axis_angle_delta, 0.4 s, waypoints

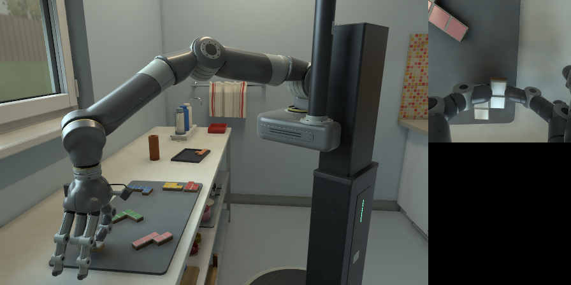R 202 723 52, -1 2 -100, -56 83 2, 16, tips 0 -22 159, 30 99 174, 0 17 161, -30 99 174. Camera -468 965 479, 69 -67 -26, -70 -72 -1

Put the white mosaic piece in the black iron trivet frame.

position: 2.2 -3.5 3.0; rotation: 0.61 -0.09 -0.79 12.3; gripper: 0.1; thumb: 0.0 1.0 -0.5; index: 0.0 -0.3 0.2; middle: 0.0 -1.6 -0.8; ring: 0.0 -0.4 0.2
